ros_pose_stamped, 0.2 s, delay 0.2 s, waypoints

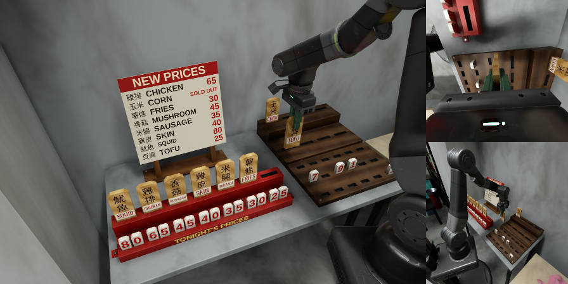R 471 179 163, 0 0 -100, 93 36 0, 11. Base. Camera -294 399 685, 79 5 -61, 3 -100 -5
pose: {position: {x: 0.4711, y: 0.1792, z: 0.1625}, orientation: {x: 0.566, y: 0.824, z: -0.001, w: 0.002}}
gripper: {position: 0.0112}
base: {forward: 0.0000, left: 0.0000, turn_left: 0.000}

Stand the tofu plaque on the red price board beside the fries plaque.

pose: {position: {x: 0.4261, y: 0.2159, z: 0.1623}, orientation: {x: 0.567, y: 0.824, z: 0.000, w: 0.000}}
gripper: {position: 0.0002}
base: {forward: -0.0005, left: -0.0001, turn_left: 0.000}
